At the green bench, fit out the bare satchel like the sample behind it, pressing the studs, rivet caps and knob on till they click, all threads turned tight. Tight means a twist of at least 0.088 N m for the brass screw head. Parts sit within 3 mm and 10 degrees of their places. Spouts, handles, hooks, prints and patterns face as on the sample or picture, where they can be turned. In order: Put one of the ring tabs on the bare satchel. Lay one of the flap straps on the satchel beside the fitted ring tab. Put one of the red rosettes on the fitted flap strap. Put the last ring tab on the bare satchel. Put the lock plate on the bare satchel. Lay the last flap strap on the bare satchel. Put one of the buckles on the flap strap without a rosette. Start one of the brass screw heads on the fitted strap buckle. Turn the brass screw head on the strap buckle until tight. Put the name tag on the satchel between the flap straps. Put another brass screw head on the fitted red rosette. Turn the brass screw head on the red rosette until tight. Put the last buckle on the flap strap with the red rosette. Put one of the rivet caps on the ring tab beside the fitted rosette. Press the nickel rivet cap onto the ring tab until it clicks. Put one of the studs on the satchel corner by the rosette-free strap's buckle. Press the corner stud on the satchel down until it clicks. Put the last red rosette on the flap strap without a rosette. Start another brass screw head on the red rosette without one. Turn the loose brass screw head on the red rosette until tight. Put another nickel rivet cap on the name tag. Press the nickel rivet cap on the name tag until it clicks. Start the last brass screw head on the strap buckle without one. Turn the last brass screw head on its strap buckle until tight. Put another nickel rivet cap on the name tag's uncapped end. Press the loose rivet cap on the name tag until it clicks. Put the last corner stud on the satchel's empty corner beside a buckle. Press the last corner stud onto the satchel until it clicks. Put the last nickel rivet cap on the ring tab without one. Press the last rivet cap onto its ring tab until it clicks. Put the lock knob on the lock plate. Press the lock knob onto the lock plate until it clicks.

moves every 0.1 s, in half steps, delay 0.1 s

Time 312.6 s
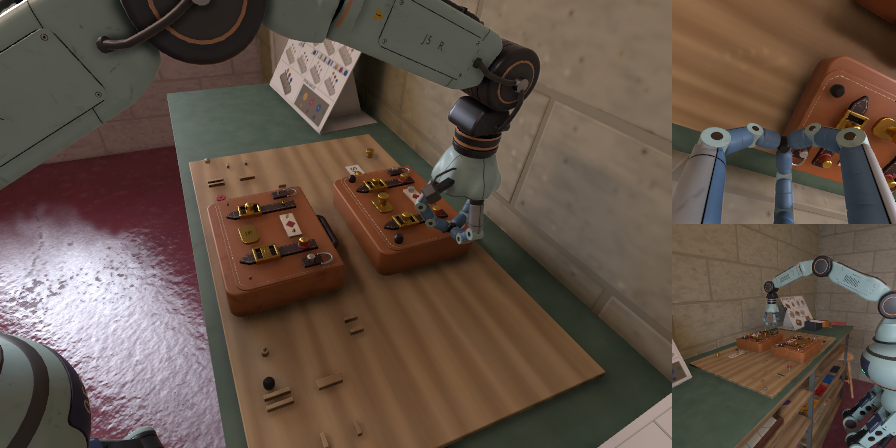C538 R548599377500600500478500598010t500487631i511506631m489506631e472508344

R400496528499512502500
R403496528499512502500
R401494527501512503500
R403494528501512503500
R403494528500512500500
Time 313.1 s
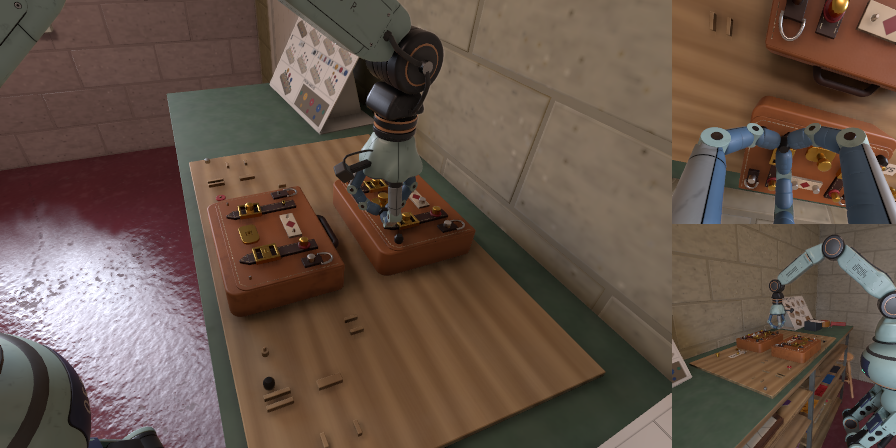C538 R519597385500600500491500600010t500487631i511506631m489506631e453488347

R403496528500512500500
R403494528501512503500
R403494528501512503500
R403494528499512502500
R401494527499510502500
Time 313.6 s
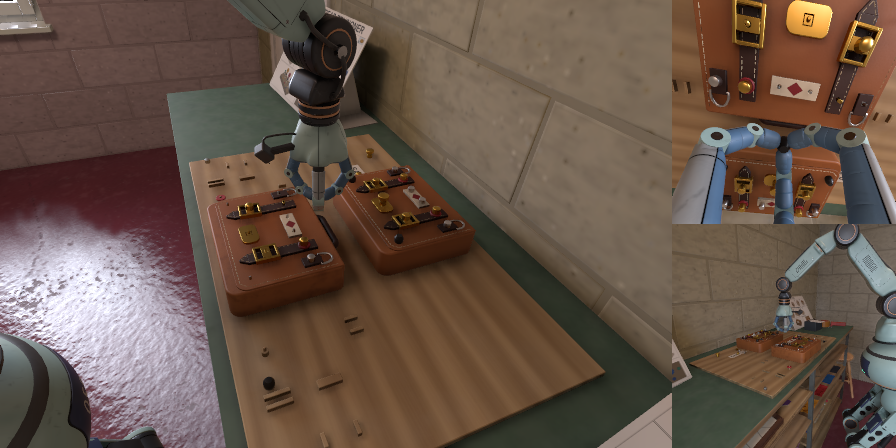C538 R495596392500600500501500600010t500487631i511506631m489506631e442480347

R403494528501510503500
R403494528501510503500i492494494
R403498528500510500500
R406508527500508500500
R418522524
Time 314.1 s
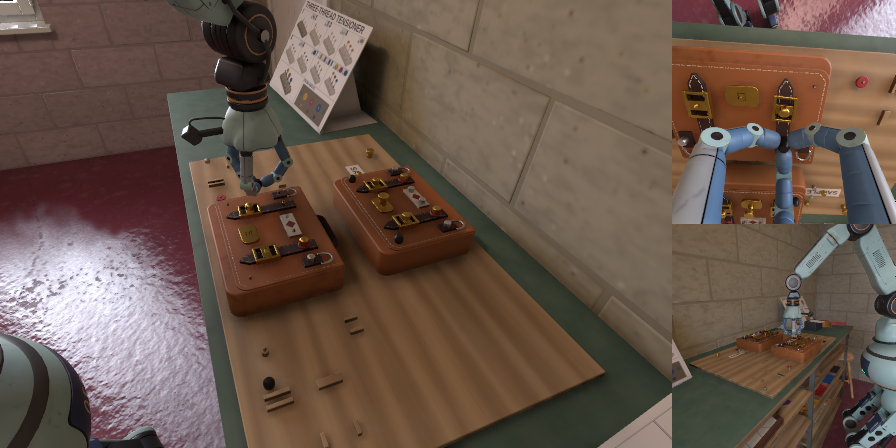C538 R466595400501600499512500599010t500487631i511506631m489506631e427473347

R448538515
R475546507
R491538503
R497524501
hold
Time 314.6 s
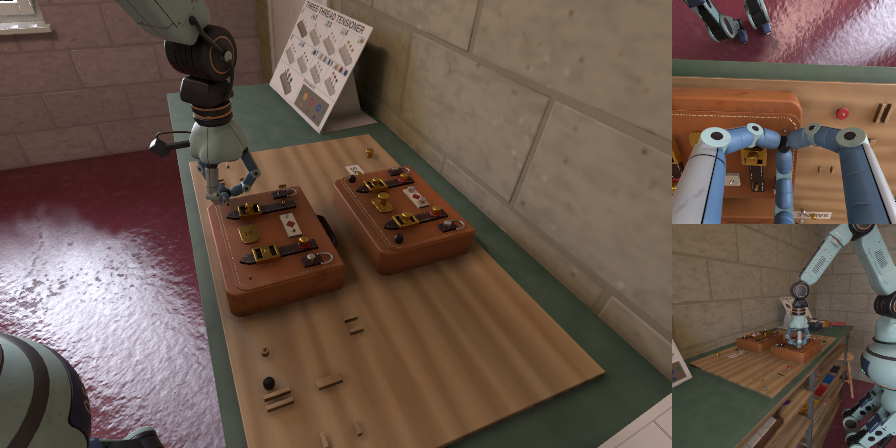C538 R456604403500600499513501599010t500487631i511506631m489506631e428476352

hold
R502500501
hold
R500502500
R498506499
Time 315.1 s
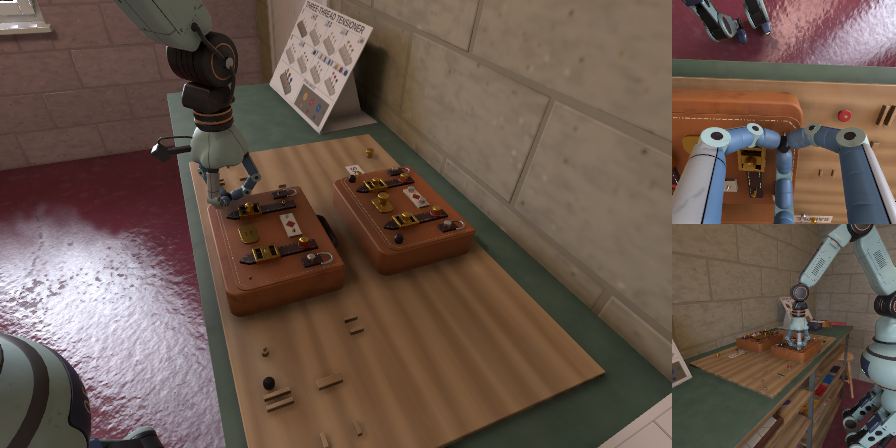C538 R456605403500600500512500599010t500487631i511506631m489506631e428476352

R498508499
R497506501
R500506500
R500506500
R500508500
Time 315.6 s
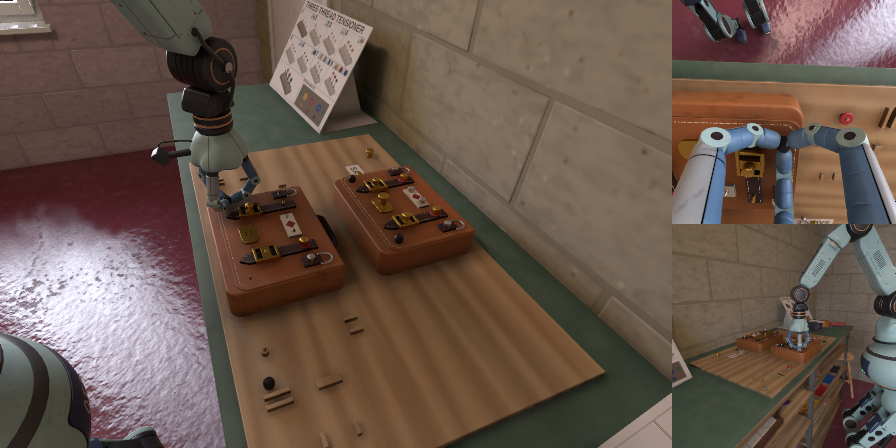C538 R456607403500600500512500599010t500487631i511506631m489506631e428477353

R500510500
R500508500
hold
R500500500
hold
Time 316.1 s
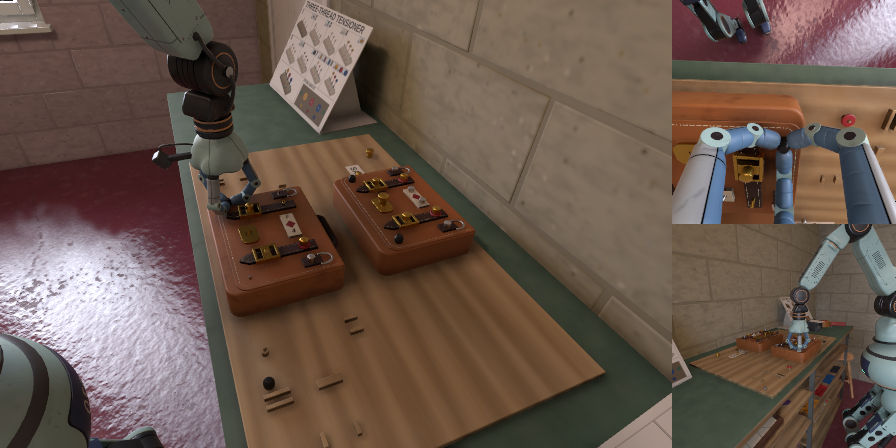C538 R456608403500600500512500599010t500487631i511506631m489506631e429477354

hold
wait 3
Rt500504498i495496497m505497497
Rt500501499i499499499m501499499
R500500500t500498500i501501500m499501500
Rt500496500i503502500m497502500
